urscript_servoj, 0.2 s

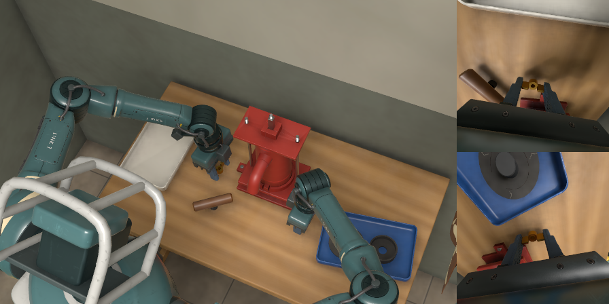R joints 80 35 -99 90 -94 71 140, 482 -133 32, -1 10 -99, -99 -11 0, 41. L joints 88 31 -110 89 -88 63 151, 491 122 30, 1 -11 -99, 100 6 0, 41. Torso joints 248. Base. Camera -92 -484 1532, 36 35 -86, 58 -81 -9
servoj([1.4028, 0.6039, -1.7243, 1.5793, -1.6456, 1.2466, 2.4422]) # right
rq_move(160) # right
servoj([1.5356, 0.5359, -1.9235, 1.5451, -1.5375, 1.1055, 2.6271]) # left
rq_move(160) # left
set_torso([0.248])
set_base([0.000, 0.000, 0.0000])

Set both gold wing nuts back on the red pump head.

servoj([1.4863, 0.6214, -1.7005, 1.6194, -1.5778, 1.3197, 2.4433]) # right
rq_move(183) # right
servoj([1.6113, 0.5620, -1.8897, 1.5943, -1.4882, 1.1787, 2.6353]) # left
rq_move(183) # left
set_torso([0.249])
set_base([0.000, 0.000, -0.0002])
